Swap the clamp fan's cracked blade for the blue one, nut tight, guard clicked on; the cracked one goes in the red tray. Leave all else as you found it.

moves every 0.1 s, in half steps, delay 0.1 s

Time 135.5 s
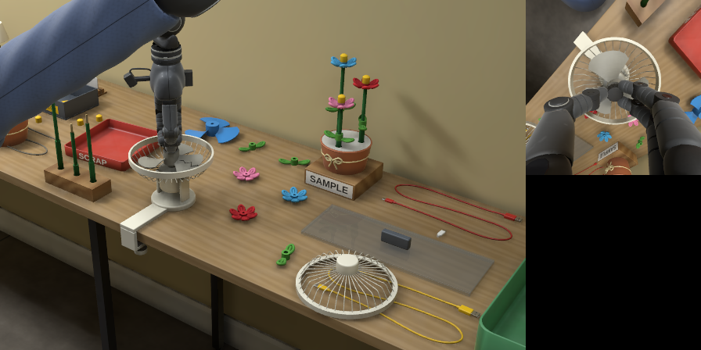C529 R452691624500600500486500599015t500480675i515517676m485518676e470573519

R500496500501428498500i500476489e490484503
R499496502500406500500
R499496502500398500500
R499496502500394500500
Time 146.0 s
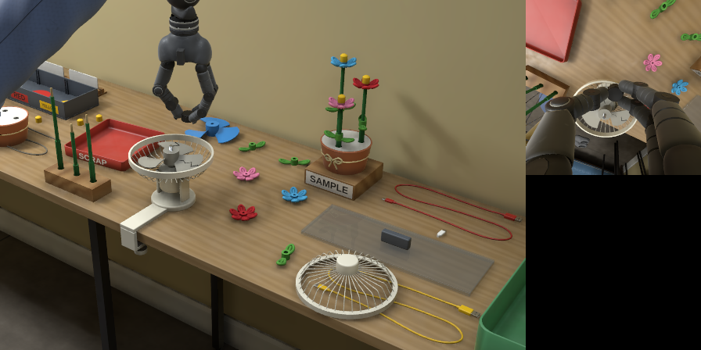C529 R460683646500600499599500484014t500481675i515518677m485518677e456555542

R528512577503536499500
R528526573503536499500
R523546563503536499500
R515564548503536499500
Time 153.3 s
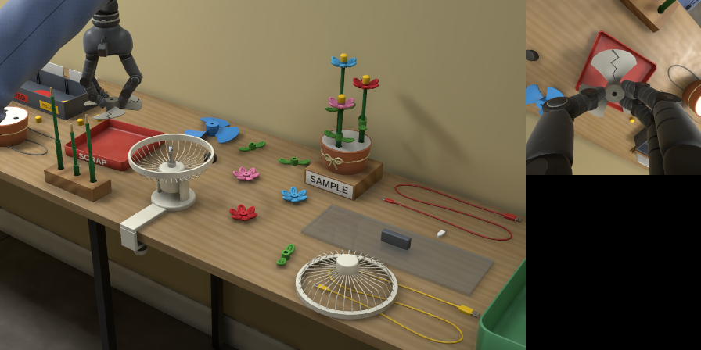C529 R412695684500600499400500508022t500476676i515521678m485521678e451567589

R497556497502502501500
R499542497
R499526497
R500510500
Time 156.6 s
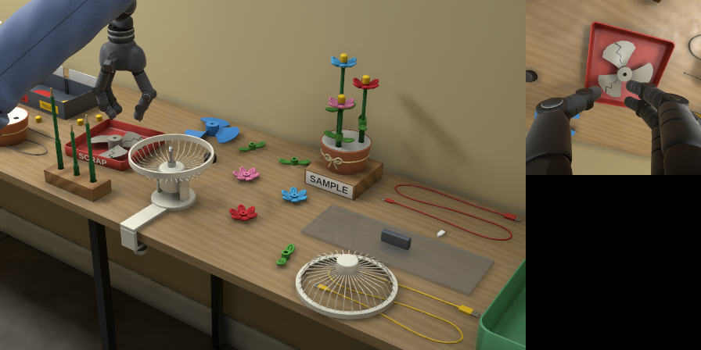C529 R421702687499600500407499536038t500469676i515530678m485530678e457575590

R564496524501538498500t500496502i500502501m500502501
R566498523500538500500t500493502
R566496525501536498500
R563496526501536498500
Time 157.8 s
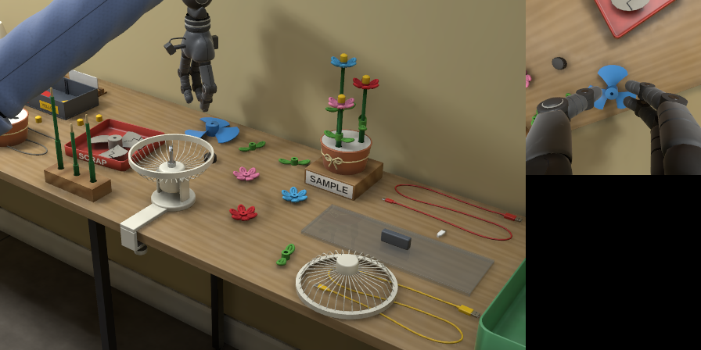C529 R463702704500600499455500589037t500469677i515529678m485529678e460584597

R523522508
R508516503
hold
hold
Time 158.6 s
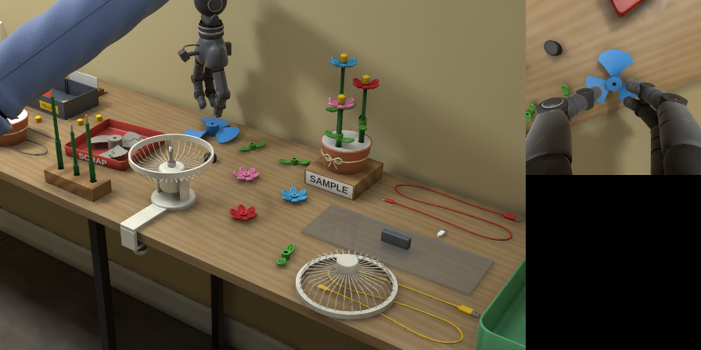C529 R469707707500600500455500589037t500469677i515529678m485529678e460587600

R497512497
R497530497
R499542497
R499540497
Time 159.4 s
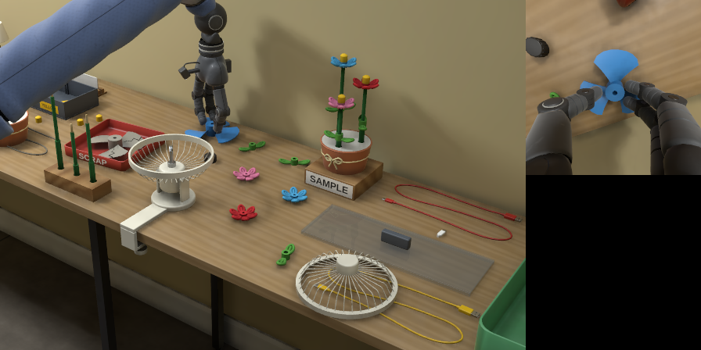C529 R469718706500600500455501589034t500471677i515527678m485527678e462592602

R498500499t500502500i500498500m500498500
Rm500496500
Ri500501501m500497501
R499498497i500501500m500496500
Rt500504499i500497499m500498499
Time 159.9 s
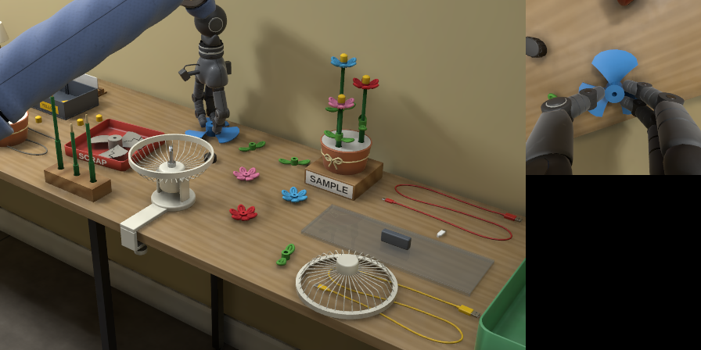C529 R469719706500600500455500589026t500474677i515525678m485522678e462593602

Rt500510497i500492498m500495498
R497492497
R495476496t500510497i500493498m500494498
R496458494t500511496i500491497m500492497
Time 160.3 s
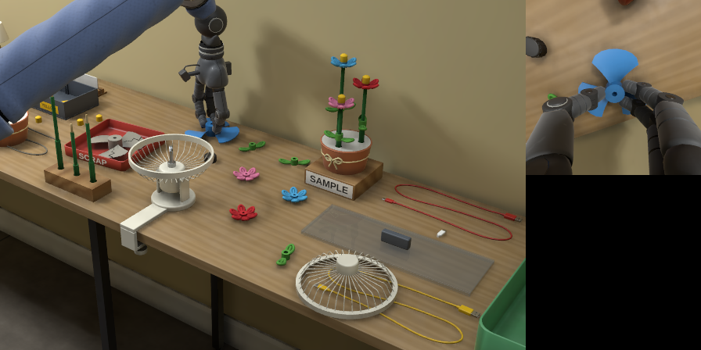C529 R469719706500600500455500589023t500477676i515523678m485521677e462593602

R495436490t500513495i500489496m500491496
R492420487m500491497e498476482
R491404484500496500500t500513495i500488496m500490497
R492398480500492500500t500514495m500489497
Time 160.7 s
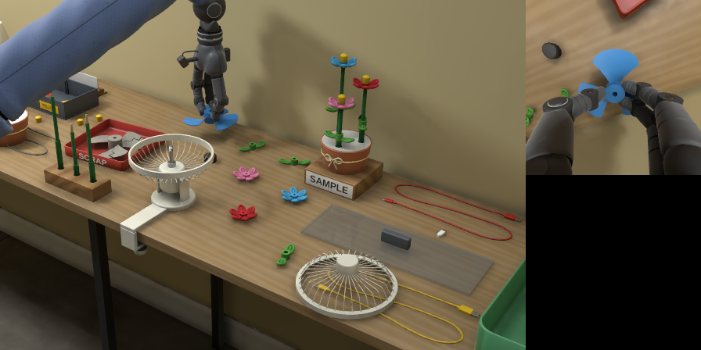C529 R468708705500600500455500589022t500477676i515523677m485520677e462588598

R490400473500480500500t500516494i500486496m500488496
R486410461498468499500t500518493i500484495m500486495
R484428442498462499500t500519492
R483444426498460499500m500486495
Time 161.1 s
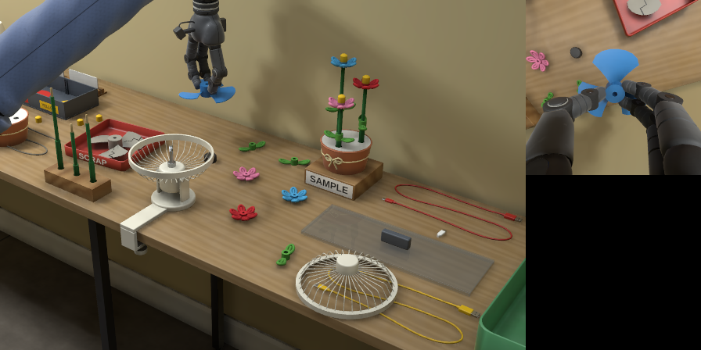C529 R466688699500600501443499582021t500478676i515523678m485520677e460577589

R483464416497460501500
R480478411497460501500
R481490407498460499500
R480494404498460499500
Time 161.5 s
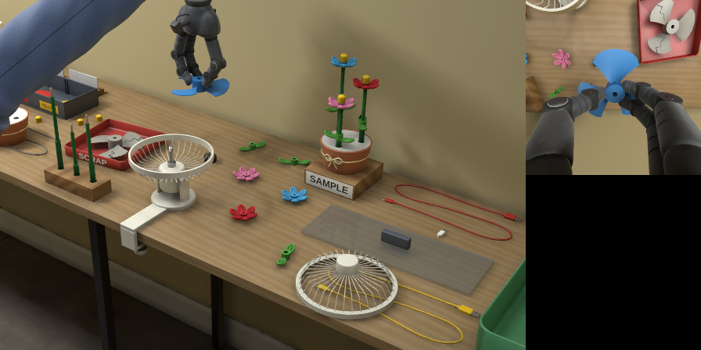C529 R463680683500600500422500563021t500478676i515523678m485520677e463572573

R480498404498460499500
R479498406497462501500
R479498406497462501500e530524419
R481498407498462499500
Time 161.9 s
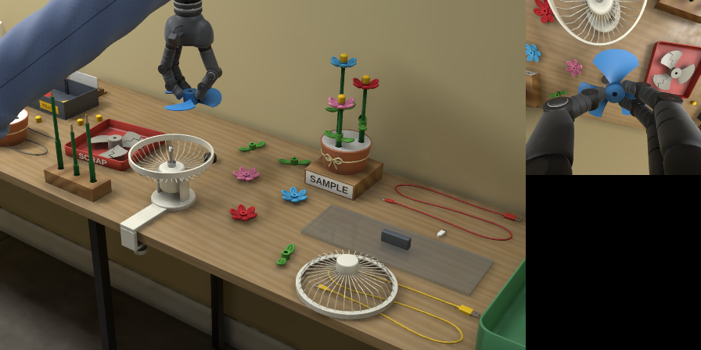C529 R459680663500600501407500538021t500478676i515523678m485520677e468572555

R482498405498460499500
R479496406497460501500
R479496406497464501500
R480498411498468499500
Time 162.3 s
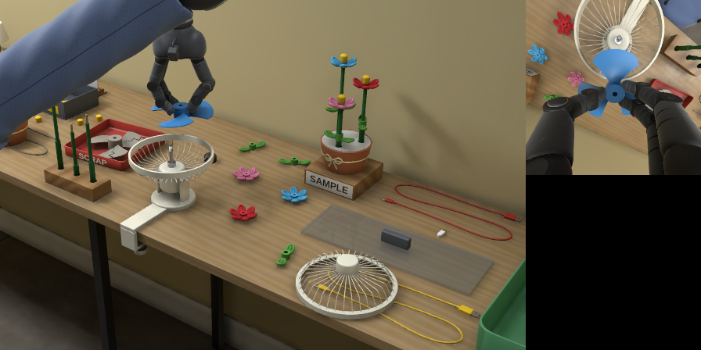C529 R456680644500600501401500510021t500478676i515523678m485520677e473578536

R483502420498482499500e496502431
R484506435e475468443
R489510458e474464464
R495514479e484478484
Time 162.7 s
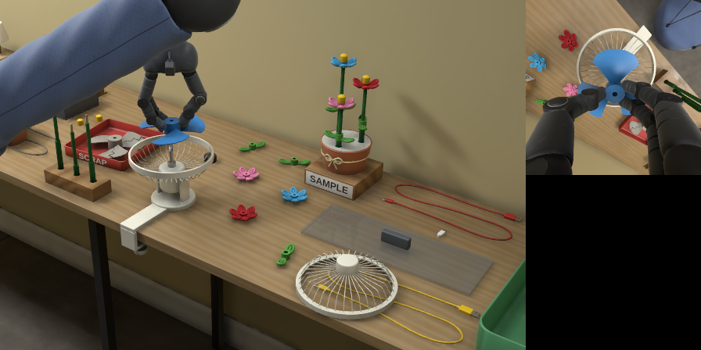C529 R453681628500600501400500496021t500478676i515523678m485520677e473578521

R499514491t500517494i500486495m500487496e489484496
Rt500513496i500489497m500490497e488484498
hold
hold
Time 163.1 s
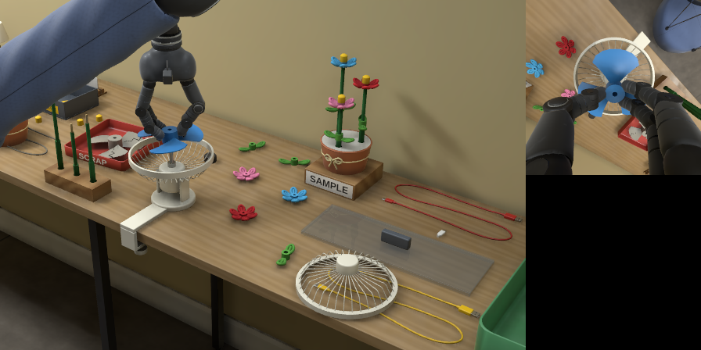C529 R452684625500600500400500496021t500478676i515523678m485520677e469573519

Ri500488496
R498498499
hold
hold
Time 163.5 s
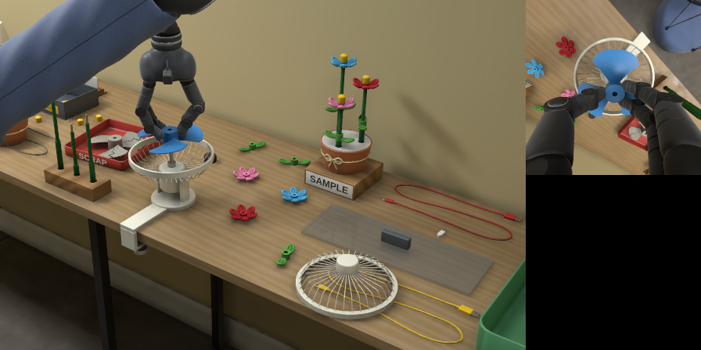C529 R452684625500600500400500496021t500477676i515523678m485520677e469572519

R499500497500498500500e496492499
R499504496e490484499
R499506496e487482500
R497506497e489486501
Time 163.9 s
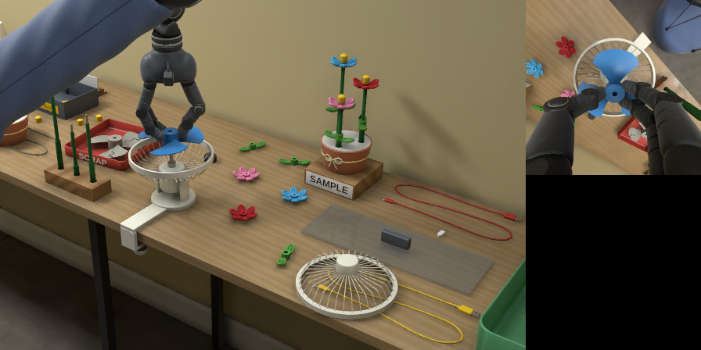C529 R452685625500600500400500495021t500477676i515523678m485520677e467570519

R499506497e496494501
R498506499e504504501
R498504499
hold
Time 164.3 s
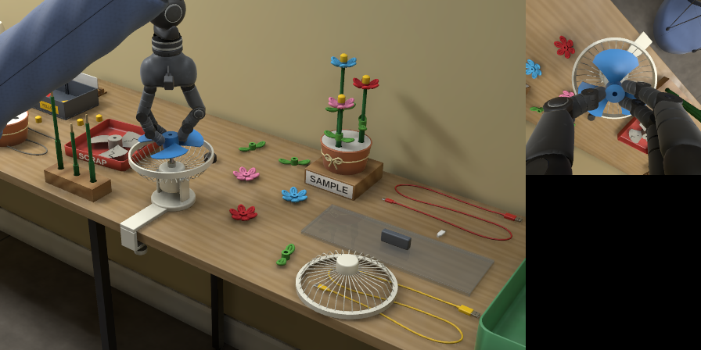C529 R452687625500600500400500495021t500477676i515523678m485520677e466568520

hold
hold
R496506499
R496516499
R499526497
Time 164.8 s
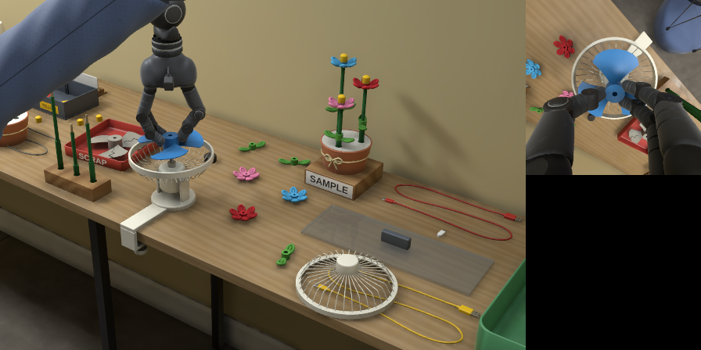C529 R452687625500600500400500495021t500477676i515523678m485520677e466568520

R499528497
R498524499
R498518499t500510496i500491497m500493497
R498510499t500503499i500497499m500497499
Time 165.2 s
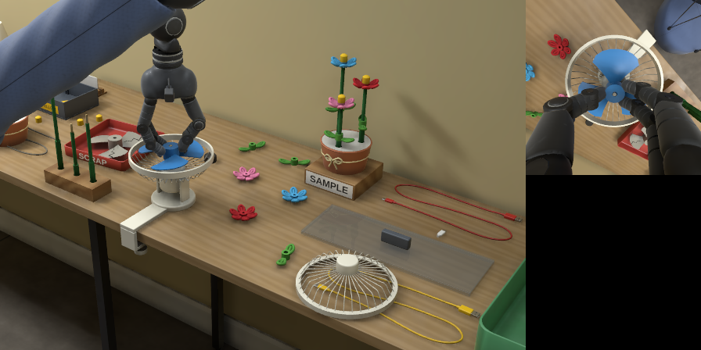C529 R452693625500600500400500495021t500477676i515523678m485520677e468571522

Rt500499500i500501500m500501500
Rt500498500i500502500m500502500
Rt500497500i500503500m500503500
R497498497t500496500i500504500m500504500
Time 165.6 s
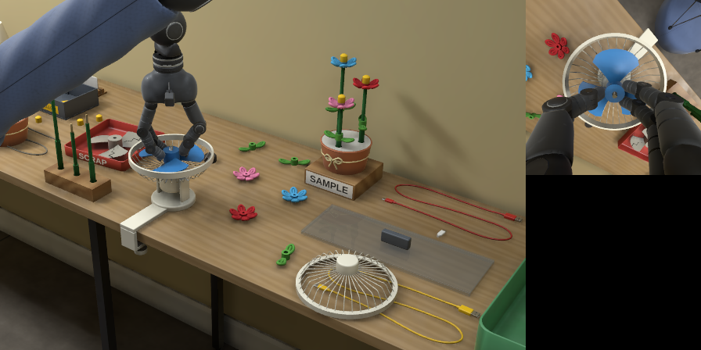C529 R452695625500600500400500495025t500475676i515524678m485521678e469572522

Rt500494500i500506500m500508500
Ri500504500
R498496499
hold
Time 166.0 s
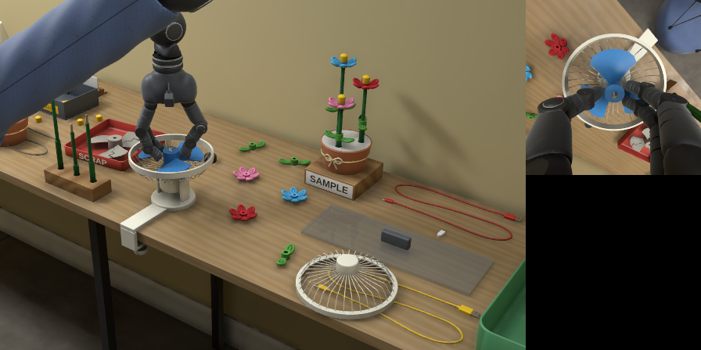C529 R452695624500600500400500495036t500470677i515529678m485528678e469573522

R498494499t500496500i500504500m500505501
R498482499m500505501
R498464499
R499446504
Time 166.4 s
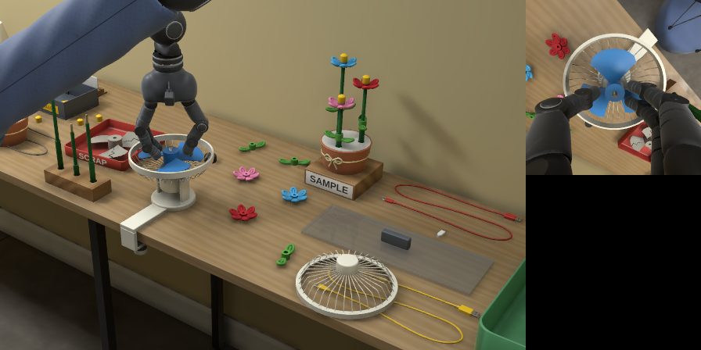C529 R452694625500600500400500495044t500466677i515532678m485532678e469572522

R504440514500496500500t500503500i500497500m500497500
R514452541500474500500t500505499i500496499m500495499
R523472567500450500500t500503500i500497500m500497500
R528488584500436500500t500507499i500495499m500494499e482470583
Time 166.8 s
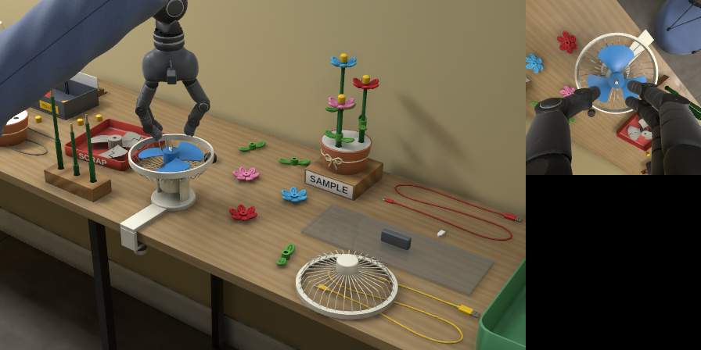C529 R454683628500600500401500488041t500467676i515531678m485531678e465566523

R529496586500434500500t500499500i500501500m500499500
R530496584503432499500t500499500i500500501m500501500
R530498584503432499500t500497501i500501501
R530502584503432499500
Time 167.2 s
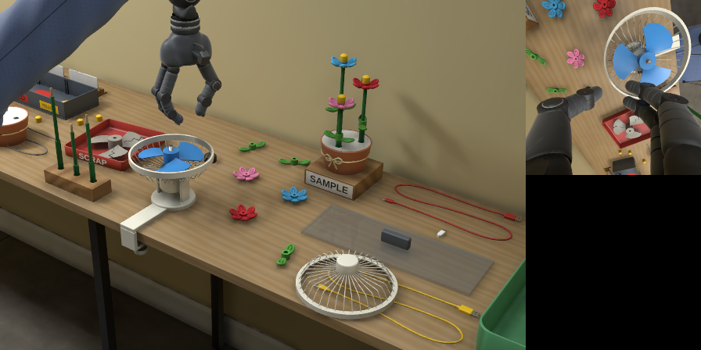C529 R460683646500600499417499444037t500470676i515530678m485529678e460560541

R528512584503432499500e504520582
R525530576503430499500e514532577
R523552563502430501500e509530573
R517568544502432501500e501522564
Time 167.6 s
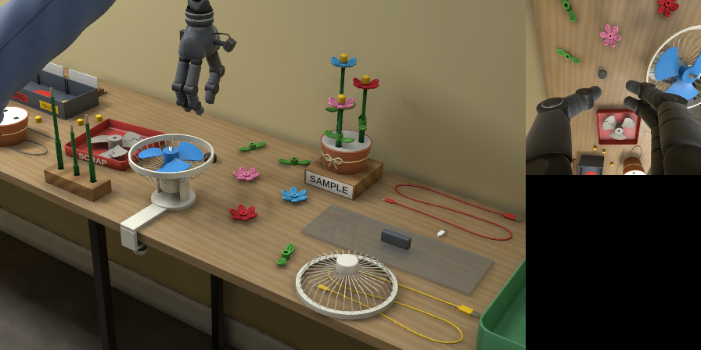C529 R466686664500600499453499411039t500468677i515530678m485530678e458561559

R509578524503436499500
R502578507504450499500
R498568499504470499500
R497554497503486499500
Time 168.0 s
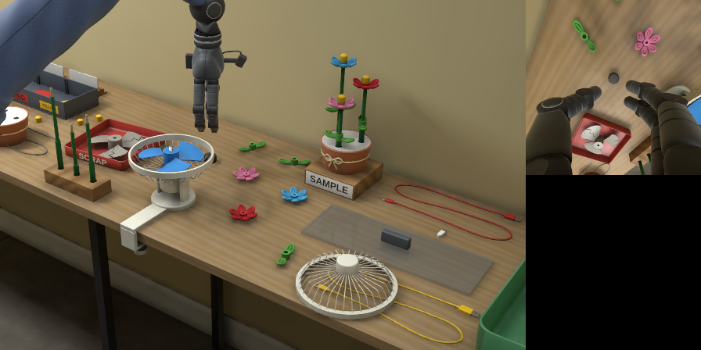C529 R469702671500600499496499400039t500468677i515530678m485530678e458564571

R499540497
R498520499
R497506497
R497498497
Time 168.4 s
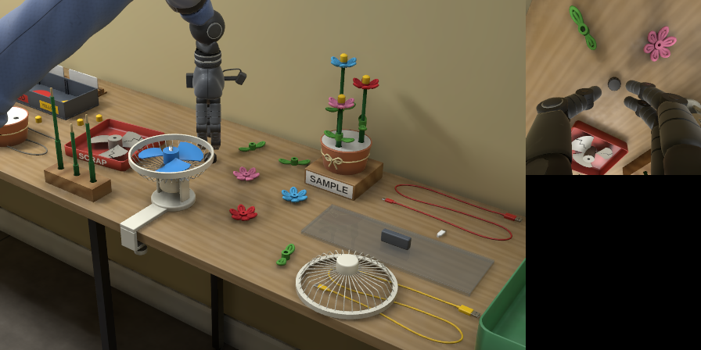C529 R469711671500600500503500400039t500468677i515530678m485530678e460568573

hold
hold
hold
R497512501
R499528502
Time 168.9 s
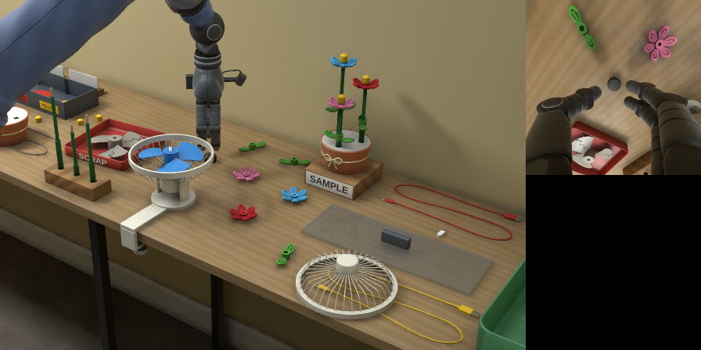C529 R469711671500600500502500400039t500468677i515530678m485530678e460568573

R499540502
R499538502t500505500i500495500m500496500
R496532499t500513500i500487500m500488500
R498520499i500487500
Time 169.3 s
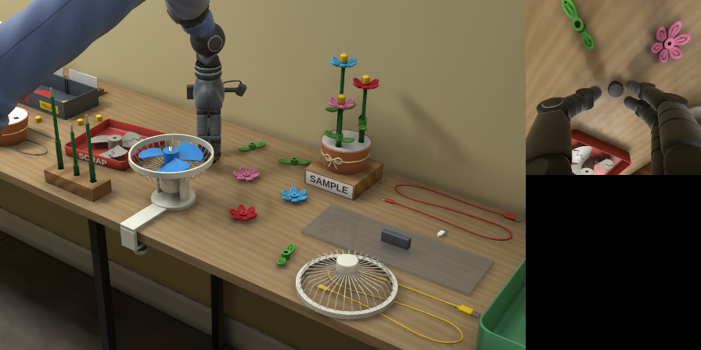C529 R469719671500600500502500400037t500469677i515529678m485530678e462572577

R499508497t500502500i500498500m500499500
Rt500508497i500493497m500494498
Rt500519492i500486494m500486495
R498500499t500528487i500478491m500478492
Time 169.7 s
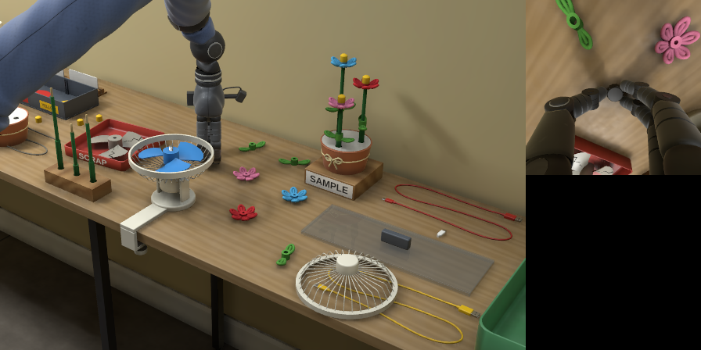C529 R469722671501600500502500400020t500478677i515520678m485522678e463574577

Rt500526487
Rm500479492
R497494497t500525488i500480492
R497478497
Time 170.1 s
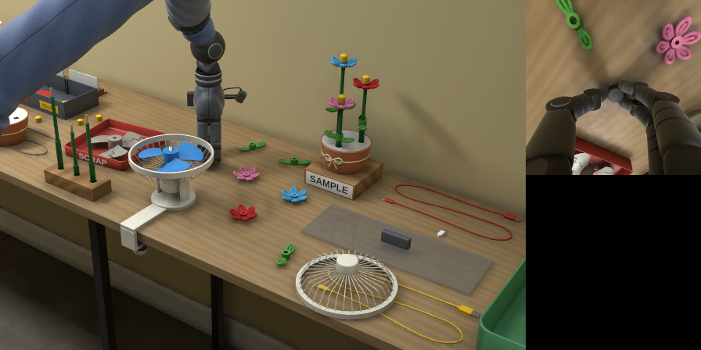C529 R469722671500600500502500400014t500482675i515518677m485520677e463574578

R498458499
R498436499
R498420499500498500500
R497406497500490500500
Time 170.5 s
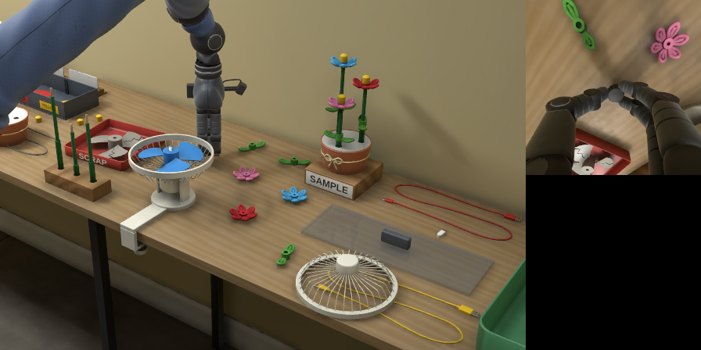C529 R469715671500600500502500400014t500482675i515518677m485520677e461570575

R497400497500480500500e493478470
R494406487500460500500e499484466
R491418478499442502500e503490461
R485430463498430499500e493480458
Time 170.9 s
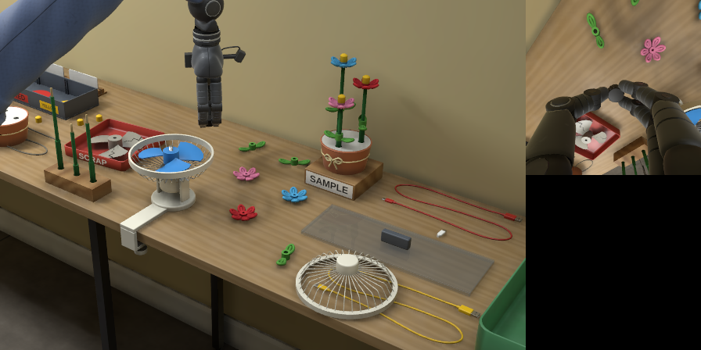C529 R469696670500600501518501402014t500482675i515518677m485520677e458564567

R480440449498428499500e501486448
R474456434498430499500e509494437
R470472426498430499500e508494435
R469486424498428499500e499488436
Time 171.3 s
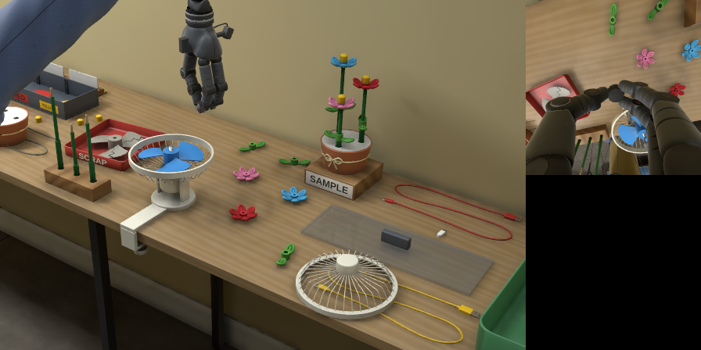C529 R465684661500600501563500423014t500482675i515518677m485520677e458560554

R467492423498428499500e492484438
R468498421497430501500m500478491e492486438
R468498421499430502500e491486435
R468496421499430502500e489486435
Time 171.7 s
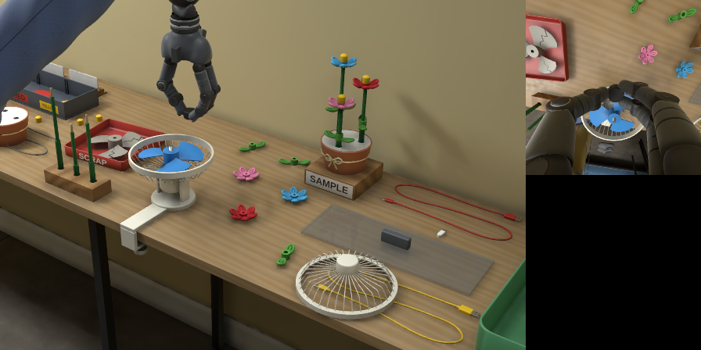C529 R459683645501600500593500464014t500482675i515518677m485520677e457557539

R470498422498432499500
R471502431498446499500
R475508443498464499500
R485516463499482502500
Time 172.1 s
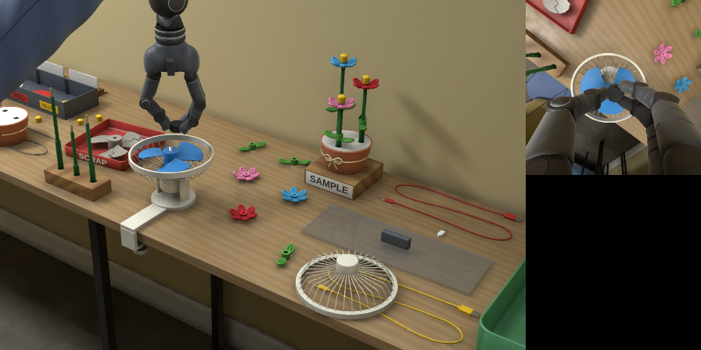C529 R453683629501600501599499510014t500482675i515518677m485520677e454554525

R493518483
R498514495
R497504497498500499500
hold
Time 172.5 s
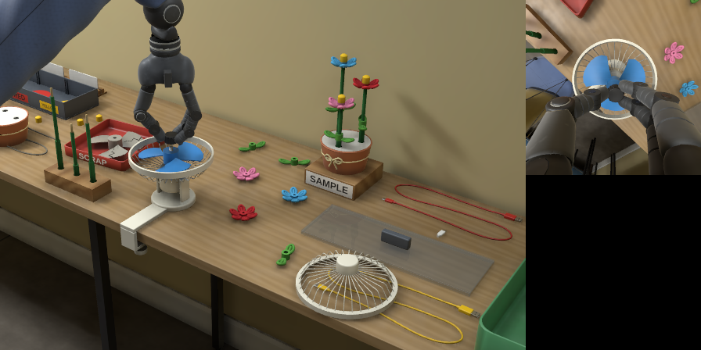C529 R451687624500600500598500518014t500482675i515518677m485520677e455555522

hold
R498498499
hold
hold
